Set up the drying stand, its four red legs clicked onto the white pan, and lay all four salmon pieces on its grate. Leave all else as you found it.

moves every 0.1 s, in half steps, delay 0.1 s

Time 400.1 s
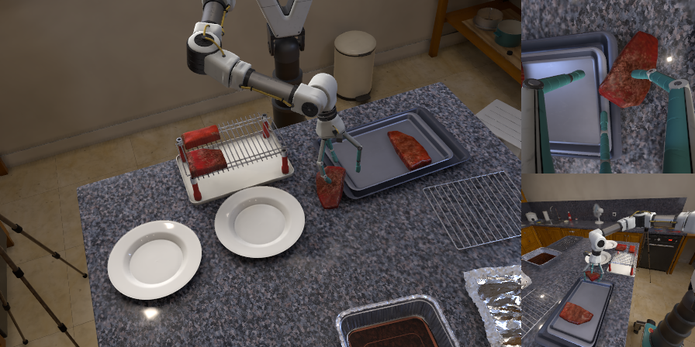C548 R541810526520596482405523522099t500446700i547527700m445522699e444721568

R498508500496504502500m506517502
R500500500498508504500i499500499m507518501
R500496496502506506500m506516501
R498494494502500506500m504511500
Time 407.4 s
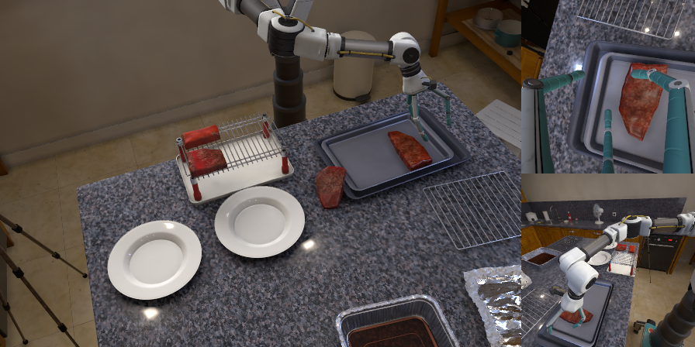C548 R616799557536588468407535494096t500446700i547527700m453527700e503718578

R389490450511512509500
R381500447511514509500
R381504447511514511500
R381504447511514511500
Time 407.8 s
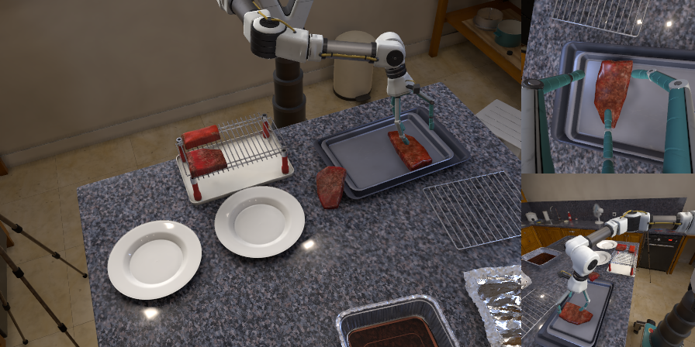C548 R598796549529591471405531502096t500446700i547527700m453527700e489715572

R381504445513514511500
R381504445513514511500
R381506445511514511500
R383506447511514511500
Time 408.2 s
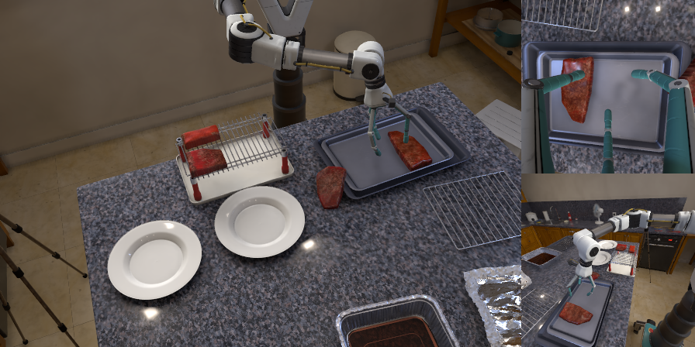C548 R573798538520595476404524513096t500446700i547527700m453527700e470715568

R389508450511512509500
R397512454509510510500
R414518461
R428522468504502506500
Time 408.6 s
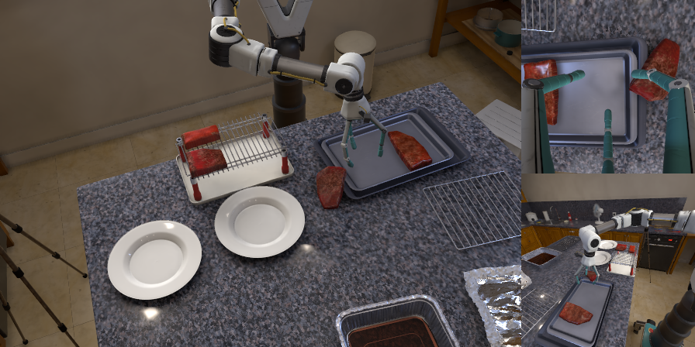C548 R553800530514597480404518521096t500446700i547527700m453527700e457716567

R445524477
R457522482
R473514489
hold
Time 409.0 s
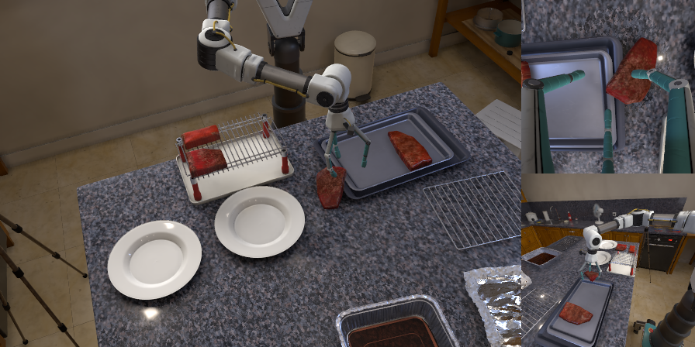C548 R543804525512598482404516522096t500446700i547527700m453527700e451718567

hold
hold
hold
hold
R504498502
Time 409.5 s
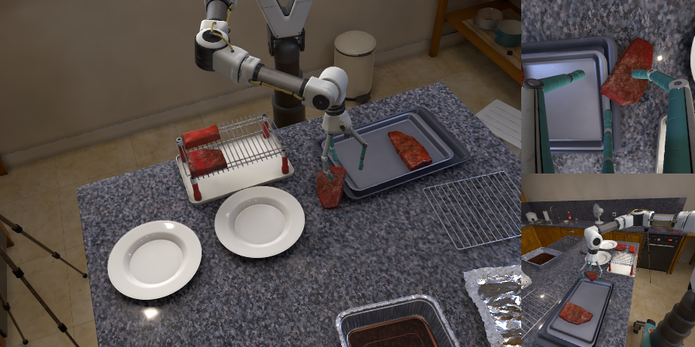C548 R542805525512598482404516522096t500446700i547527700m453527700e451718567

hold
R504496504
hold
hold
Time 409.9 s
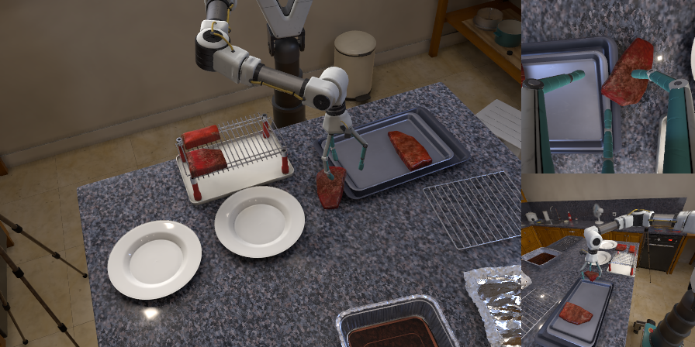C548 R542805525512598482404516522096t500446700i547527700m453527700e451718567

R529482516498500498500e518488499
R560470531
R593464547496498496500
R611472556494494494500
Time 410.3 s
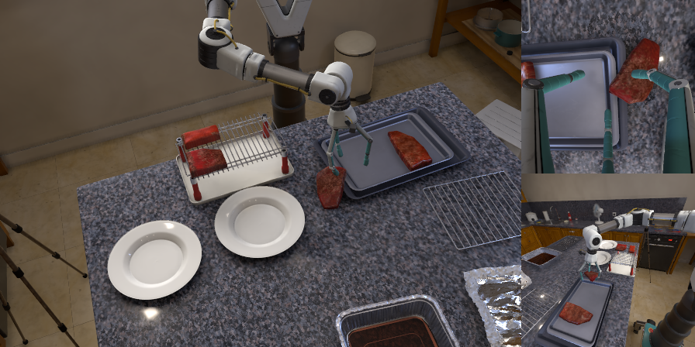C548 R551801528513597481404517521096t500446700i547527700m453527700e457715567

R618480559490490493500
R620486559487488491500
R620490561487486489500
R620492561489486489500
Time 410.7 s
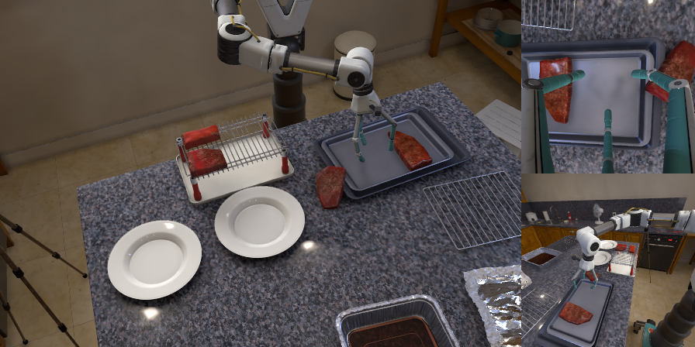C548 R572798538519595476404523513096t500446700i547527700m453527700e471714568

R620494561489484489500
R620494561487484489500
R620494561487486489500
R618494561487486489500
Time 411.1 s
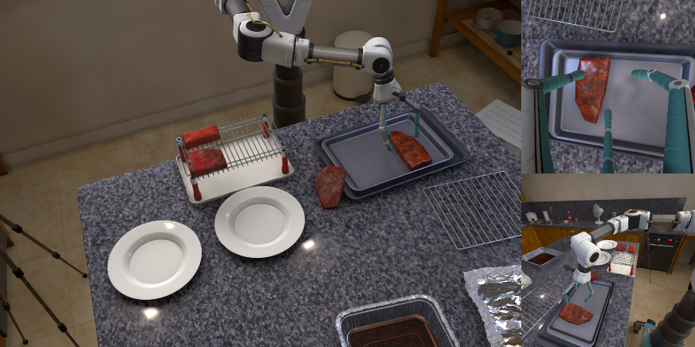C548 R591797547527592472404529504096t500446700i547527700m453527700e482715570

R607500554489488491500
R593510547491490490500
R570524534494492492500
R552538525
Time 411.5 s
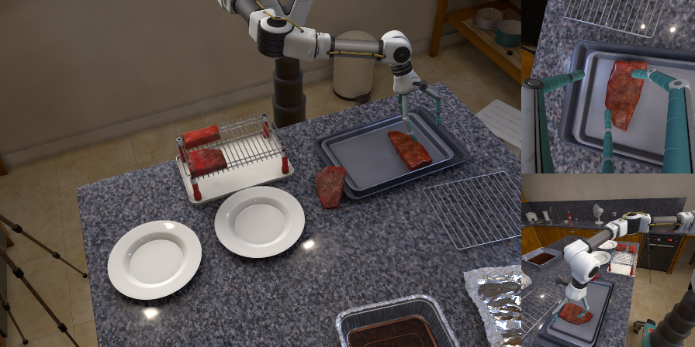C548 R611798556535588469406535495096t500446700i547527700m453527700e498717576

R533548514
R525554511498498498500
R518544507
R519530509
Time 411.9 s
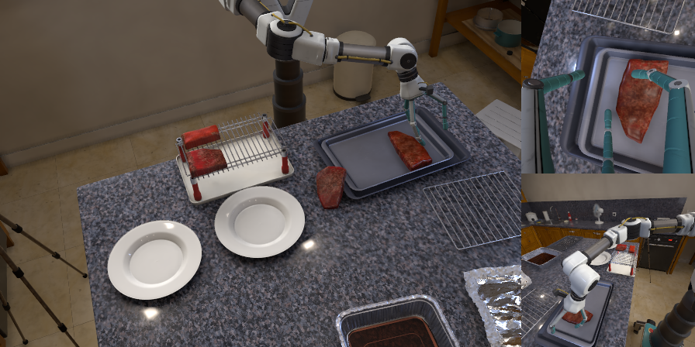C548 R616807558536588468407536493096t500446700i547527700m453527700e503723579

R521514509
R523504511
R525500513
R525498513
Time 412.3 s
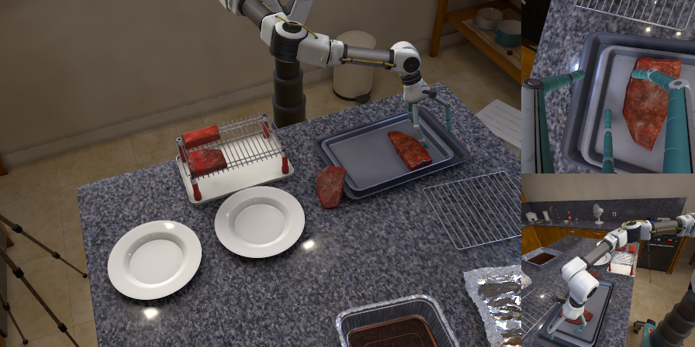C548 R620809559536588468407536493096t500446700i547527700m453527700e507724581

R525498513
R523498511
R517498509500500500500
R510498505m498496500
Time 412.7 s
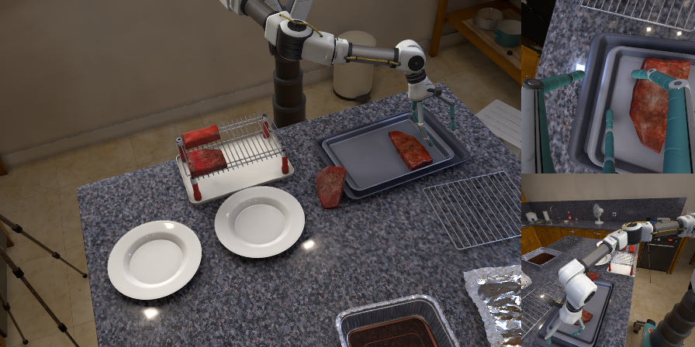C548 R624809561536588468407535493096t500446700i547527700m455531700e511725584

Rm498494500
Rm497494500
Rm497493500
hold
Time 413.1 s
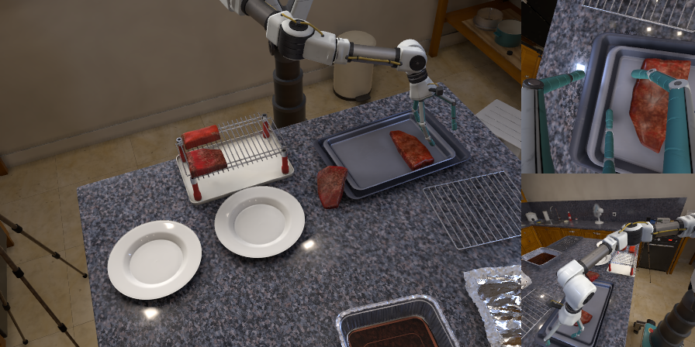C548 R624809561536588468407535493096t500446700i547527700m454529699e511725584

R502498504m497494500
hold
Rm497495500
hold
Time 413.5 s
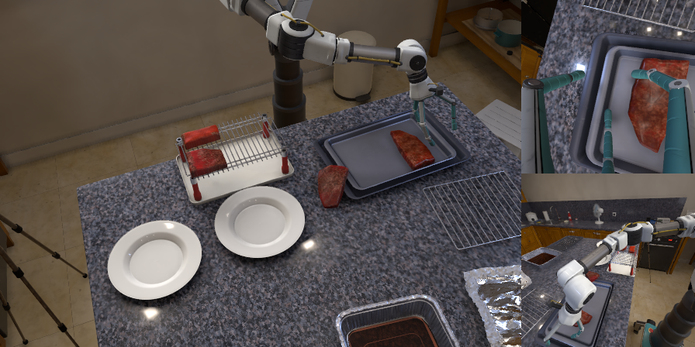C548 R624809561536588468407535493096t500446700i547527700m453527699e511725584

hold
hold
hold
hold
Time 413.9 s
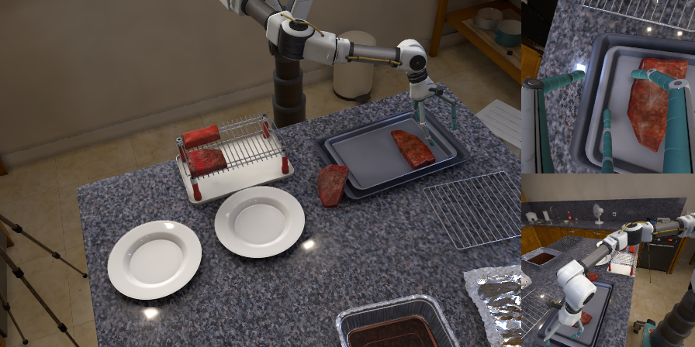C548 R624809561536588468407535493096t500446700i547527700m452525699e511725584

Rm499498500
hold
Rm499499500
hold
R496494500m499500500
R488484497m500501500
R478470493
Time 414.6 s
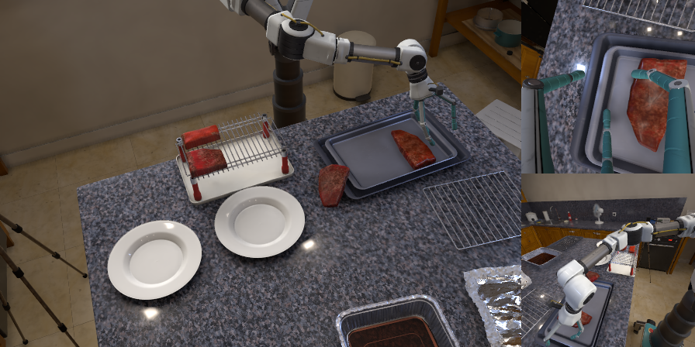C548 R624809561536588468407536493096t500446700i547527700m452525699e511725584

R473452491m501502500
R467438490502502500500
R457434484502504502500m501501500
R439444477504506504500
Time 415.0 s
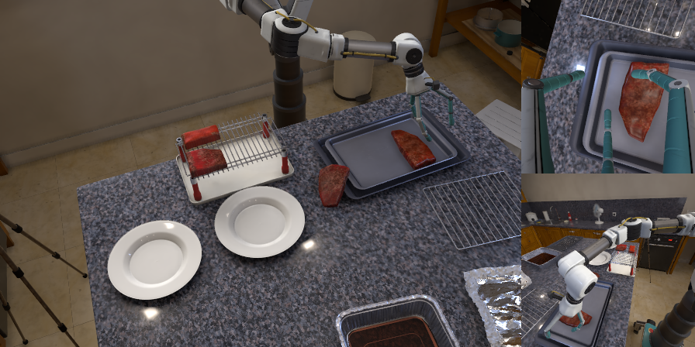C548 R619800559536588468407536494096t500446700i547527700m453527699e507720581

R414468463506508508500
R393488452511512509500
R383500447513514509500
R379504447513514509500
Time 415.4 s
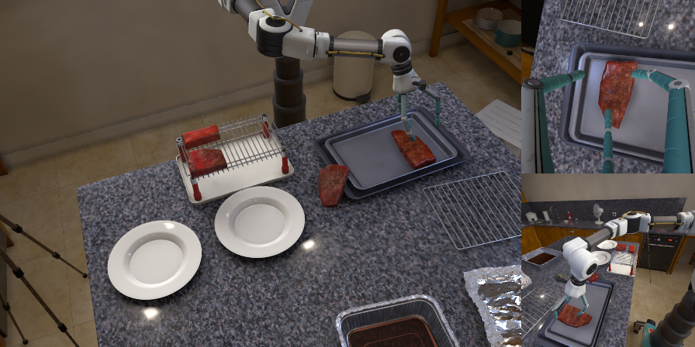C548 R604796552531590470405532500096t500446700i547527700m453527699e495716575

R379506445511514511500
R379506445511514511500e415496477
R381506445511514511500e419494483
R381506447513514511500
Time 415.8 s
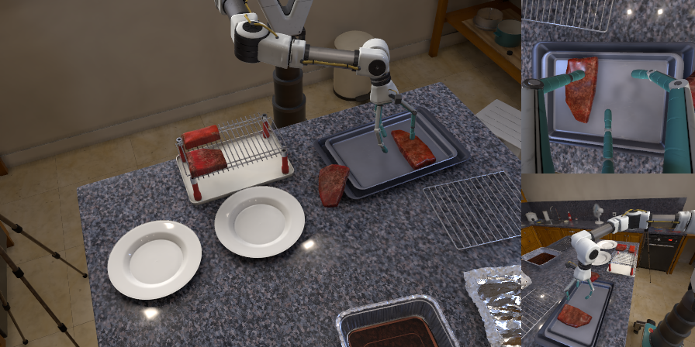C548 R579797541522594475404525512096t500446700i547527700m453527699e475715568

R383506447513514511500
R387512448511512511500
R397514454509510510500
R412518461506508506500
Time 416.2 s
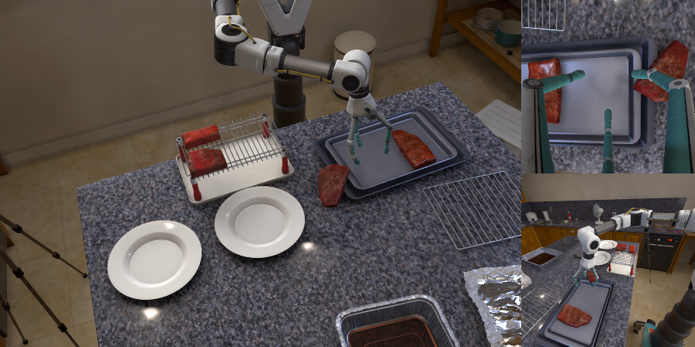C548 R558799532514597480404519521096t500446700i547527700m453527699e462715567

R426524468504506504500
R436526474
R449526479
R463522486
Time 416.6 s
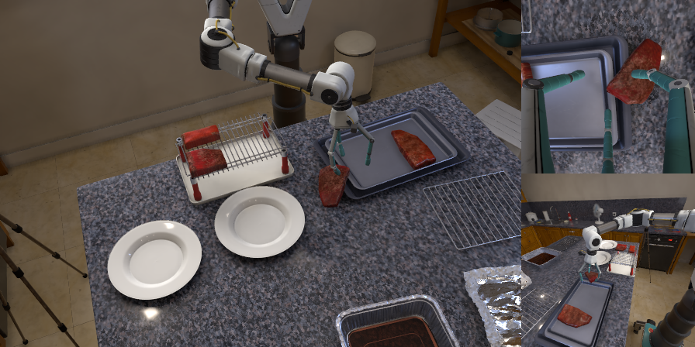C548 R546803527513597482404517523096t500446700i547527700m453527699e455717567

R480512493
hold
hold
hold
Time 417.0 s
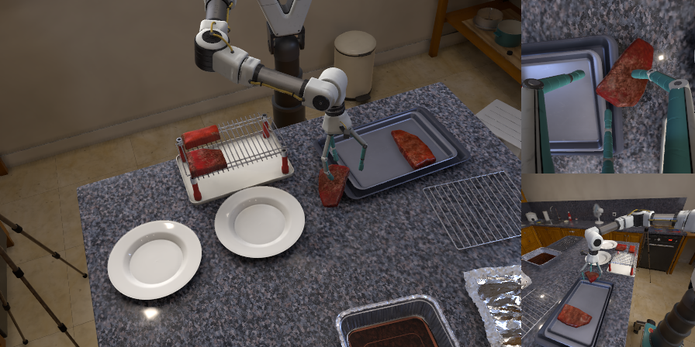C548 R543806525513597482404517523096t500446700i547527700m453527699e451718567

R500508500502502500500
R498520496504502500500
R498528498504502498500
R500526500504502498500
R500522500506502496500
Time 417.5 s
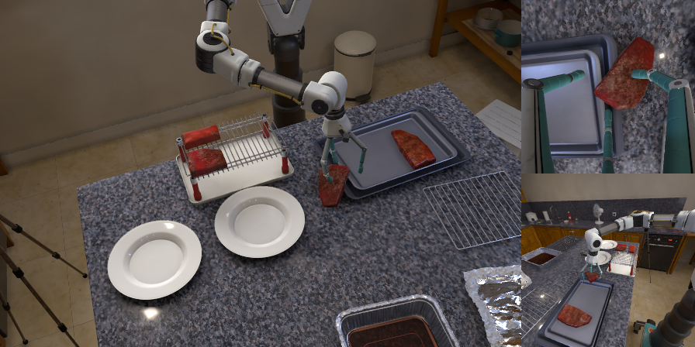C548 R542809525513598483404517525096t500446700i547527700m453527699e451720567

R502520500508502496500
R502518498512502497500i499500500
R502520498516502497500
R502518498520502495500
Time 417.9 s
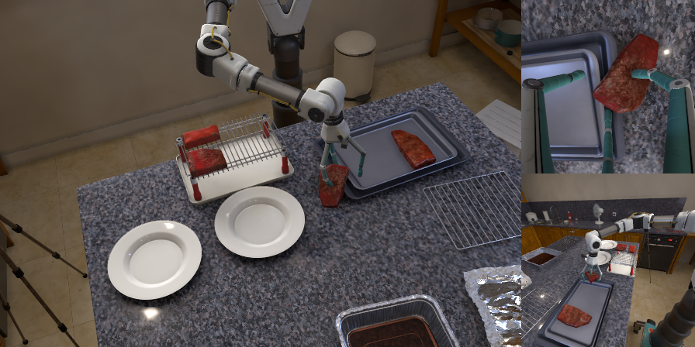C548 R542812524515598488405517527096t500446700i548527699m453527699e452724568

R502518498520502493500
R500520498518502493500i499501501
R500524500516502491500t500499500i500503501m499501500
R502526502516504491500i501504502
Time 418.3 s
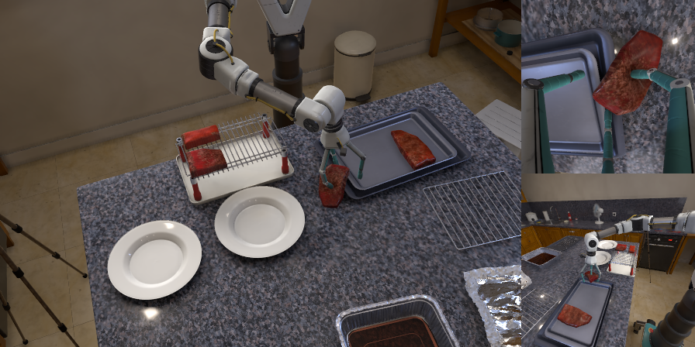C548 R542814524517598497406517530094t500446700i546525698m453527699e453727568

R504526502516506491500
R504526504i503505503m499501500
Ri503506504
Ri504507504
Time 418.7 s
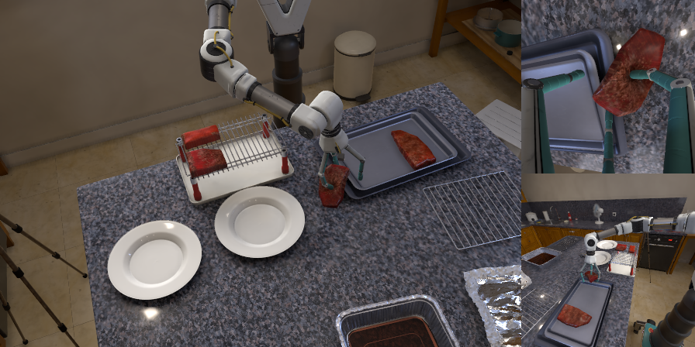C548 R542814523520598501408518534095t500445700i545524697m453529699e453729568

Ri505508504m499498500
Ri506508504
Rt500498500i508510504m497499500
R504524508506506496500i509511503m496499500
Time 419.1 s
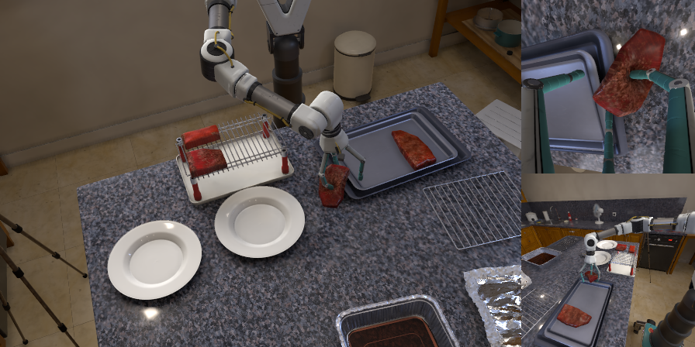C548 R542814523520598501408518534096t500444700i545525699m453529699e454729568

R508526508504512494500i510511503
R510526507502516494500t500497499i513513502m493499500
R512528507502516494500t500498499m493497500
R514528507504516496500t500495500i516516501m489498500
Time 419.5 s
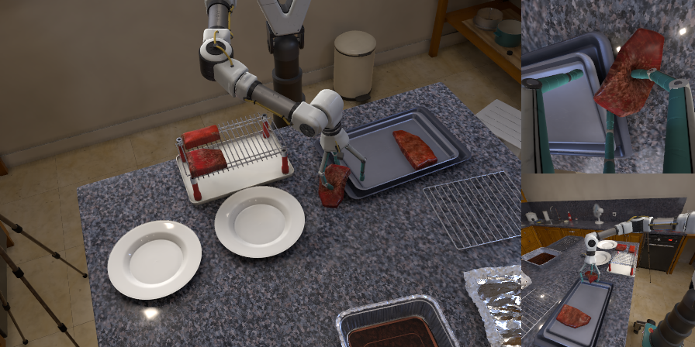C548 R543814523520598498410520539101t500442699i548526699m452533699e453728568

R514530507504516496500t500499501i513514502m490495501
R516530507504518496500t500494500i518517501m485497500
R514530507502518494500t500499500i515516501m488494500
R516530507502516494500t500494500i520519500m481496500
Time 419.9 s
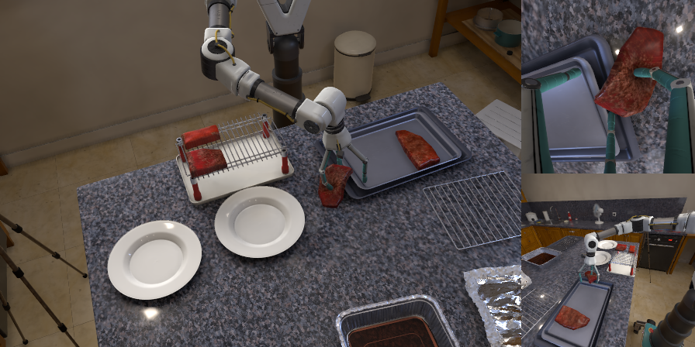C548 R545814523519598493414520547111t500436699i553530700m452537700e455727568

R516532507504514494500i520519499m479496499
R512530507504512494500t500496500i519519498m478496499
Ri518518498m477495498
Ri518518498m477494498
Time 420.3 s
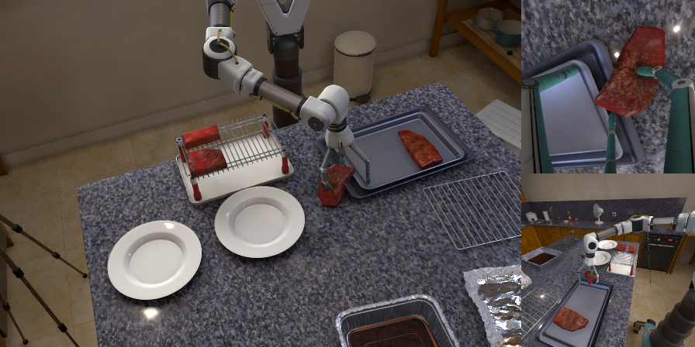C548 R546814523518598491416520551119t500432700i558533700m449540700e456727568

Ri517518498m476493498
Rm475493498
Ri517518497m474492497
Rm474491497
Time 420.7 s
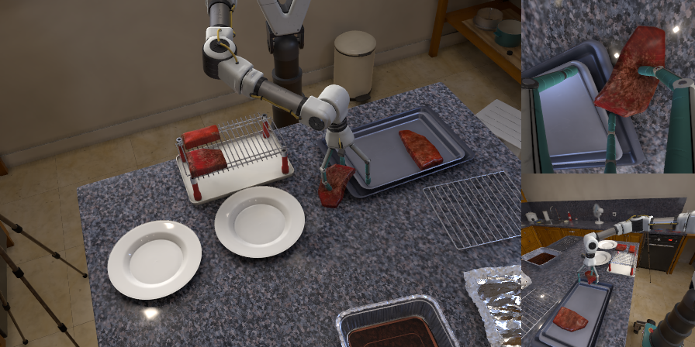C548 R546814522518598490416520551122t500432700i559534700m446539700e456727568

Ri517517497m474490496
Rm474489496
Rm473488496
Rm474488496
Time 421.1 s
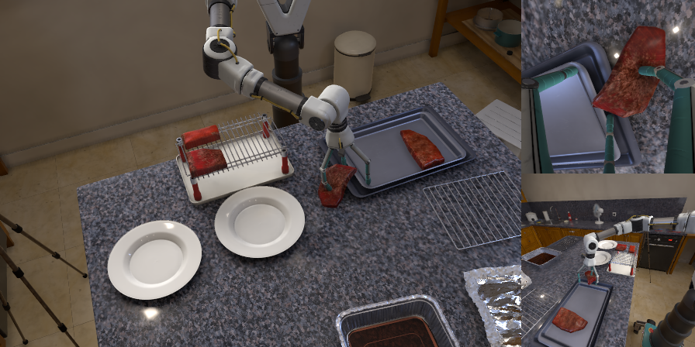C548 R546815522518598490416520550123t500432700i559534699m442536699e456727568

hold
Rm476489496
hold
R506526508510508491500t500497500i519519497m475491496
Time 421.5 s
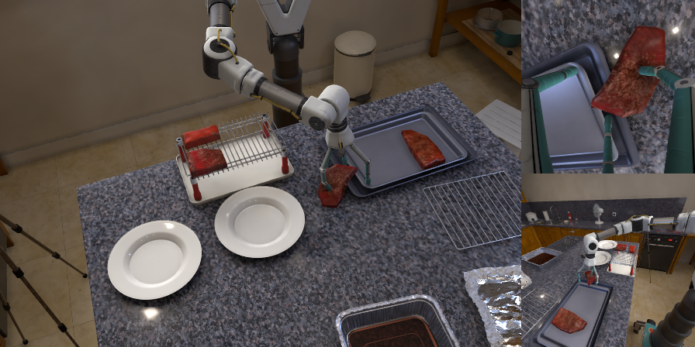C548 R546815523518598490416520550124t500432700i559534699m439534699e456727568

R510528505510512491500m475492496
R514528505510514491500t500496500i521520497m474493496
R512528503510516493500i518518497m480495496
R504526500510516493500t500496500i515516498m489498497
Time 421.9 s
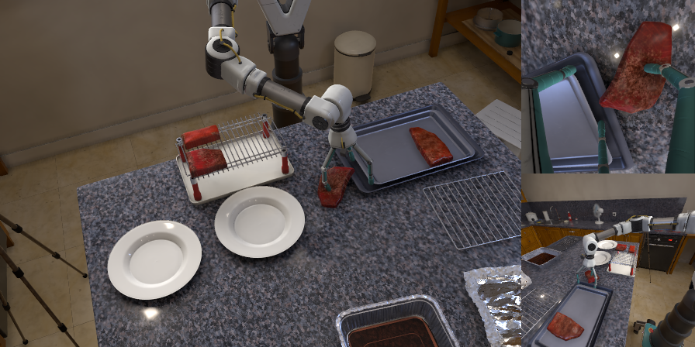C548 R549815523517598490418520554145t500428700i568540698m419529697e458727568

R504526498512516491500m494498498
R504526498511514489500t500495500i513515498m495499499
R504528498511514489500i511514498m498499500
R504528498511514489500t500495500i512514499m498501501
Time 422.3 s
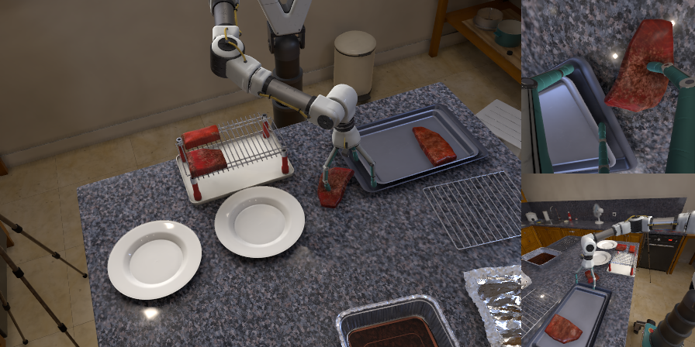C548 R550815522515598489422518560154t500423700i573542698m418533697e461726568

R506528498511514489500i510514499m500500501
R506528500511512489500t500495500i511514499m498501501
R506530500511512487500t500496500m499501500
R504530500511512487500i508512498m499502500
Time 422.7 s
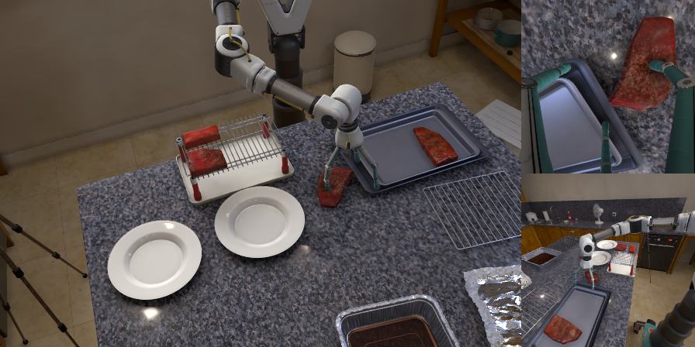C548 R552815521513599489426517565160t500417700i577544699m422540699e464726568

Ri506511498m500501500
Ri504510498m500499500
Ri502509499
Ri501508500m499497500
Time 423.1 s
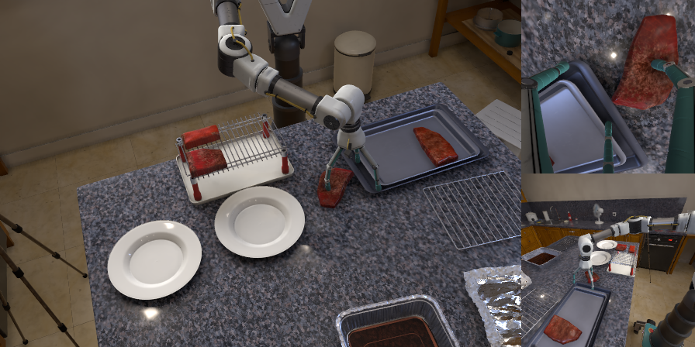C548 R552815521512599490428516567161t500416700i579545698m426543700e466726568

Ri500508500m499497500
R496530502t500497500i502509500m496499500
R500526502505506490500i501509500m495499500
R506524502506508492500t500495500i503510500m492500499
R508522504506508492500t500496500i504511500m492500499
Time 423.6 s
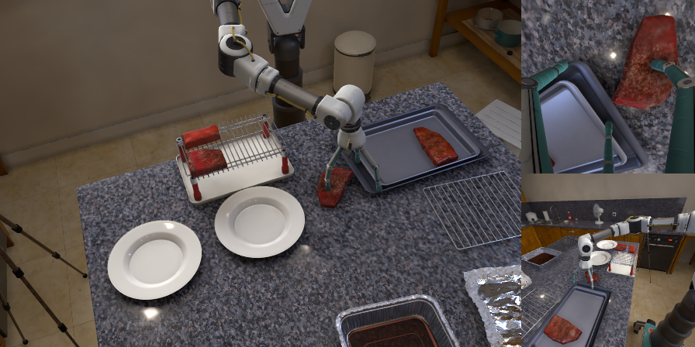C548 R553815521511599490428515568163t500412700i578545699m426546700e467726568

R510518503504508492500t500496500i505511500m489499499
R512516505504508492500t500496500i507512499m486499498
R510514503504508492500t500496500i507511498m485499498
R508512504504508492500t500496500i507510497m484499497
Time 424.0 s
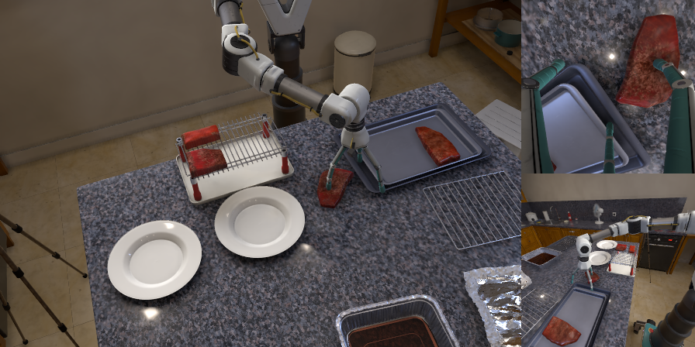C548 R555814521509599489430514570175t500406700i584550700m421549700e470725569

R504508504504508494500m486498497
R500498504502506494500
R498488504502504496500i502506498
R496474502502504496500i500504499m491497497
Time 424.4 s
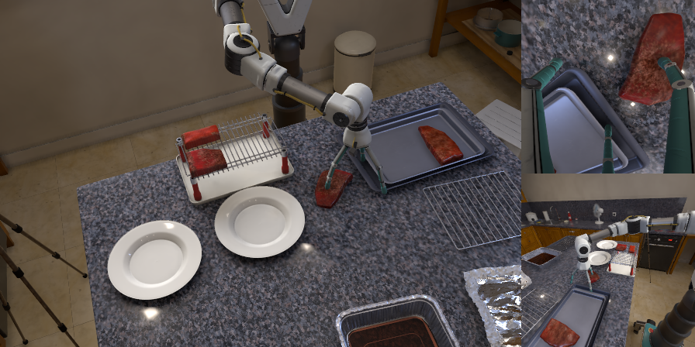C548 R555814520507599488431514571175t500404700i588553698m415549700e471725569

R496458502t500504500i493495501m502497499
R498436502t500510500i488488502m511496500
R490424505502502498500t500512500i488488501m513495500
R466416506500500500500t500511500i492493500m511496500
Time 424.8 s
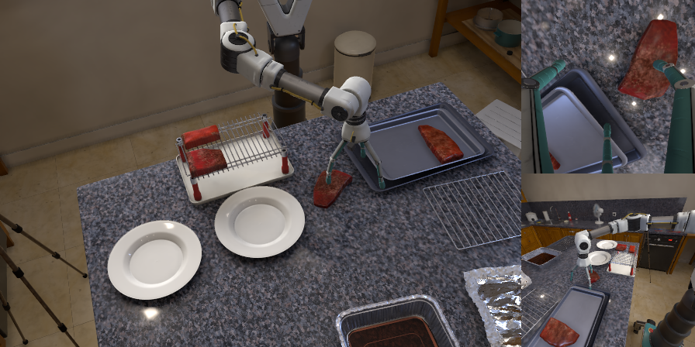C548 R554807520509599488432515572166t500412700i578547700m421544700e469722568

R440422507494498498500t500511500i492494500m511495500
R418430509484496495500t500511500i490494500m511495500
R411444513477496491500t500511500i490494500m510494500
R417456515473494491500t500504500i490494500m509495500
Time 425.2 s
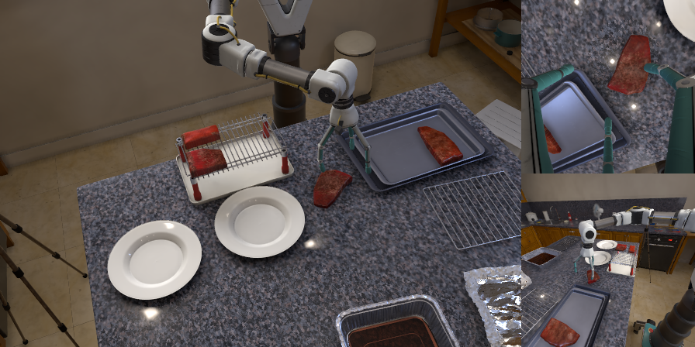C548 R543794521511598482432520570136t500426700i566538700m436537700e456713567

R431466512475494491500t500504500i496497500m504497500
R449476511482496495500t500500499i499500500m501500500
R466484508488498497500t500510500i489494501m511494501
R486492505t500501500i499499500m501500500
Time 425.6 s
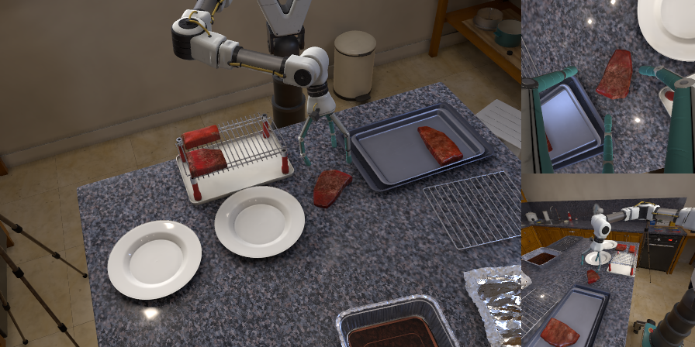C548 R531787522517593468431534564120t500433699i558534700m443533700e435708569

Rt500501501i500499500
R502498502t500497500m495503499
hold
hold
